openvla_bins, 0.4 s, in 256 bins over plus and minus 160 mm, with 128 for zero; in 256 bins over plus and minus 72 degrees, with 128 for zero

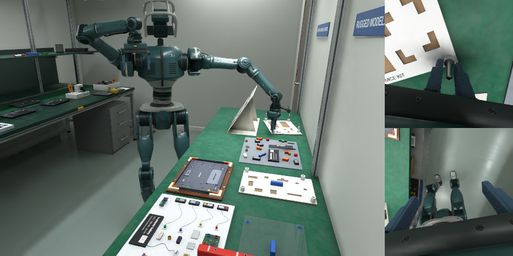R -284 -310 1382, 0 95 32, -99 5 -15, 110. L 537 0 1797, -1 94 33, -60 26 -76, 20. Base. Camera 616, 0 -95 -32

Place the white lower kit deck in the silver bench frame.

128 128 128 128 128 128 255 128 129 129 127 128 129 46 128 128 128
